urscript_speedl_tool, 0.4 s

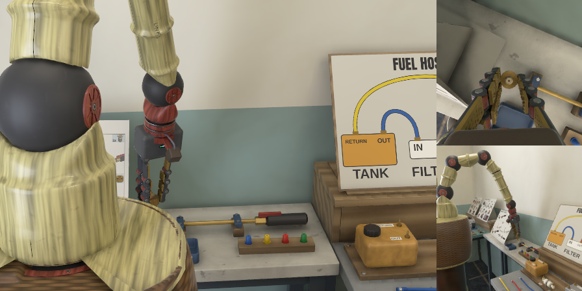R -147 646 1364, -13 96 23, 87 0 50, 28. Camera 748, 0 36 93, 100 1 0

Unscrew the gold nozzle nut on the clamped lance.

speedl(in_tool([0.006, 0.008, 0.003, 0.51, 0.00, -1.85]), a=5)
rq_move(255)
